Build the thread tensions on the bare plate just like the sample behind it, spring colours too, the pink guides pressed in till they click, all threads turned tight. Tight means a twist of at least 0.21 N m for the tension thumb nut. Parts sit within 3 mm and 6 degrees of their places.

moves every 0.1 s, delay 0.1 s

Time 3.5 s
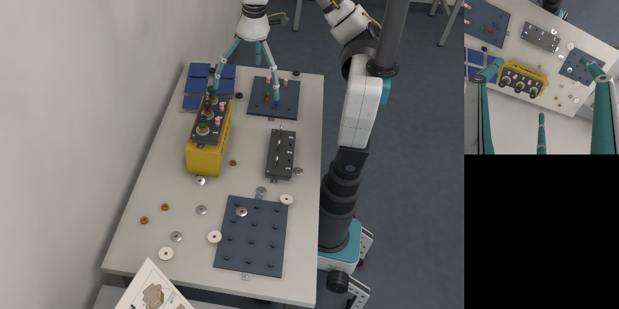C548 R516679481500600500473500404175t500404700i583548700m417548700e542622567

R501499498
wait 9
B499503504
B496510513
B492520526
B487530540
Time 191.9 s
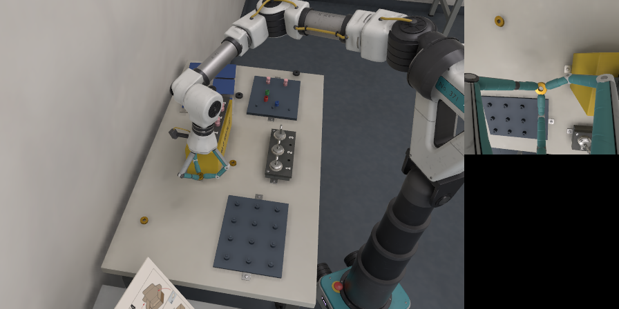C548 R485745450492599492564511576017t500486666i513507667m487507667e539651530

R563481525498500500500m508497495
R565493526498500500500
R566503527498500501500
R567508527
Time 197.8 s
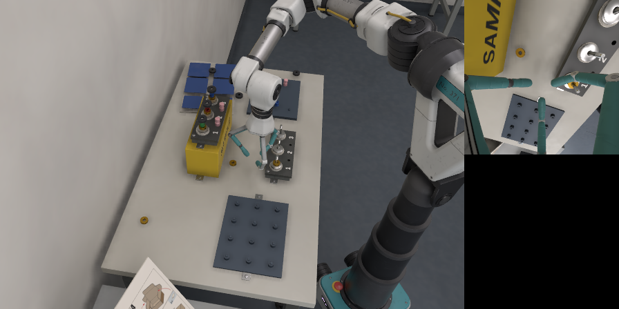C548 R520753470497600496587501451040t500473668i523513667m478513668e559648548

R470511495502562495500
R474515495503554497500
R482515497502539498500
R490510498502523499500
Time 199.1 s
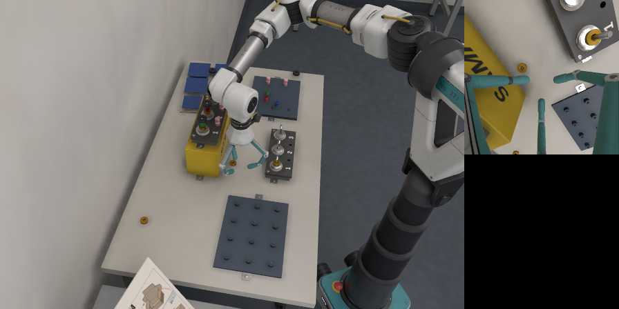C548 R510758469500600500535500406072t500458693i537521693m463521693e551653541

Rt500495506m497502506
Ri500500501
hold
R500499500500501500500
R497504502500507500500
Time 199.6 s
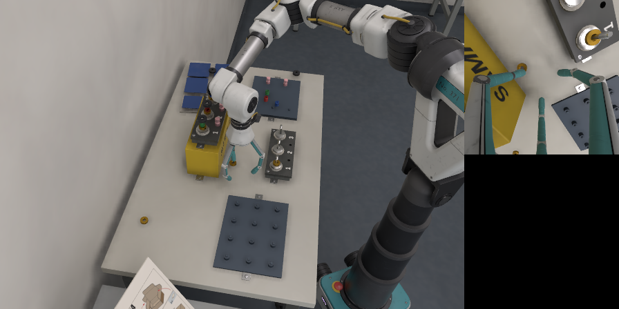C548 R510758469500600500534500406080t500453699i540523699m460523699e551653541

R494510504500513500500
R495514503500513500500
R497514502
hold
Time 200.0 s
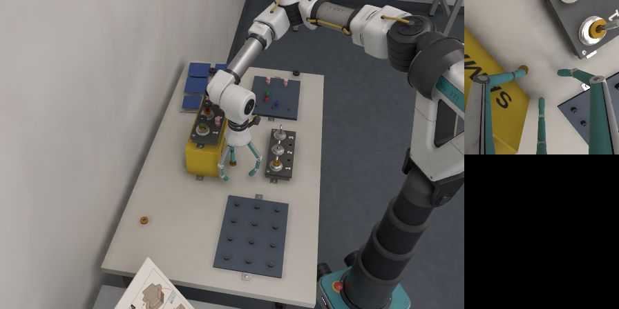C548 R508762470501600500523500403080t500453699i540523699m460523699e550654540

R501504500
R505501498
R509500496
R513500494
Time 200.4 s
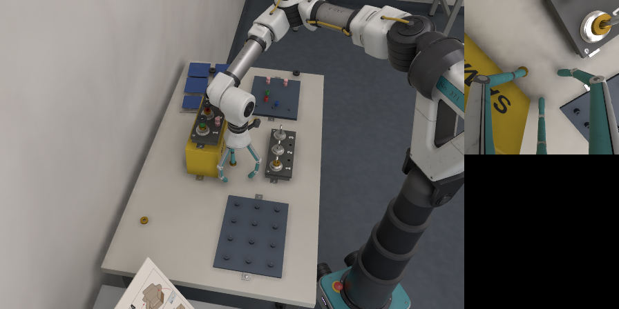C548 R509763470500600500522500402080t500453699i540523699m460523699e550654540

R514500494
R511498495t500501501e501496502
R507497498
R503494501
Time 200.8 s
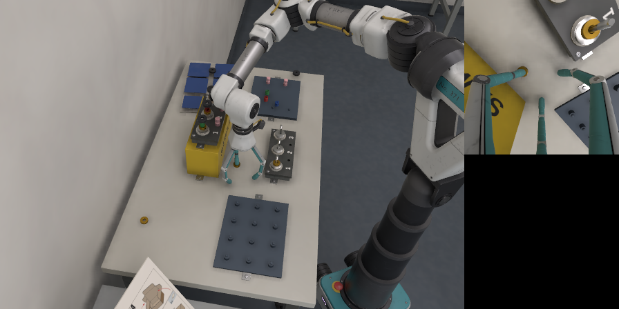C548 R512763469500600500522500403080t500453700i540523699m460523699e550654540

R501491504t500501500
R499489510
R498490515
R498493513
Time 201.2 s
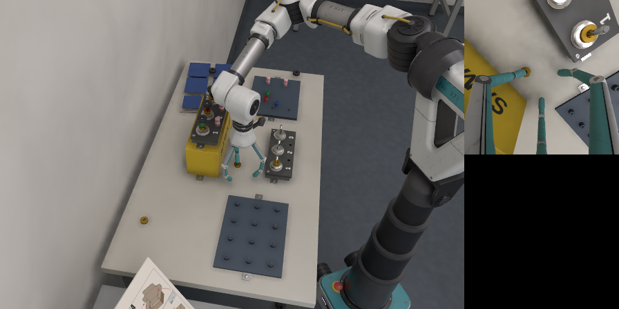C548 R511760472500600500522500402079t500454700i540523699m460523699e552652542

hold
hold
R501498500
hold
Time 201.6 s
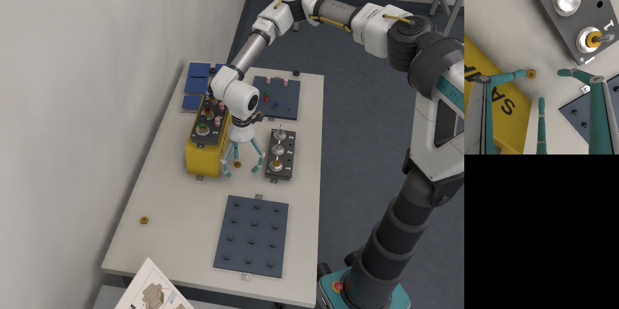C548 R511760474501600500522500402079t500454700i540523699m460523699e553651543

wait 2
Rt500503499i498499500m502499500
Rt500509486i493496488m507496488
Rt500512475i490494478m510494478
Rt500512472i490494471m510494471
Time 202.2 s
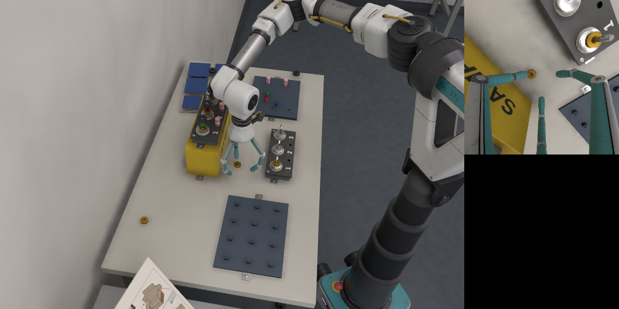C548 R511760474500600500522500402059t500464685i531518687m469518687e553651543

Rt500511482i491495480m509495480
Rt500510493i491495491m509495491
Rt500500499i499500500m501500500
Rt500509495i489494495m511494495
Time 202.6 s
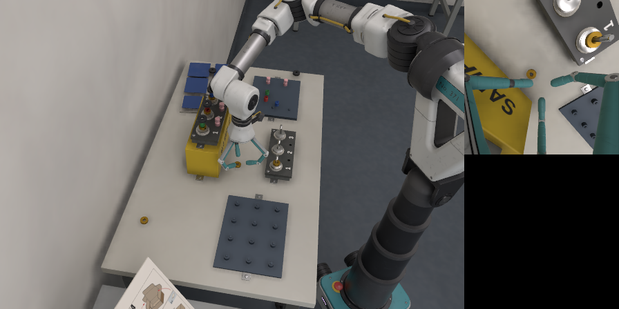C548 R511760474500600500522500402036t500476668i521512668m479512668e553651543

Rt500503500i497498500m503498500
Rt500508497i491495496m508495496
R501499500t500498502i503501502m497501502
R500502506502496501500
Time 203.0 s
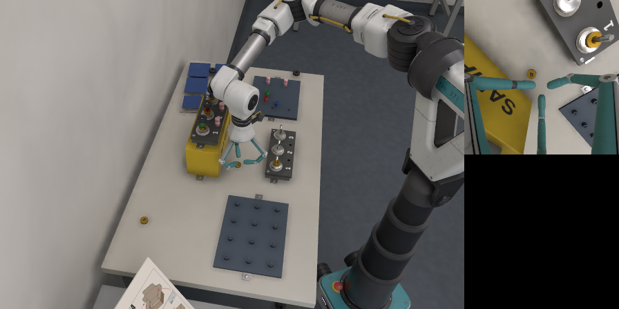C548 R511760474500600500522500402021t500482665i514508665m485508665e553651543

R498506513504492502500t500497502
R497511517506490502500
R496512517506490502500
R498509512504493501500
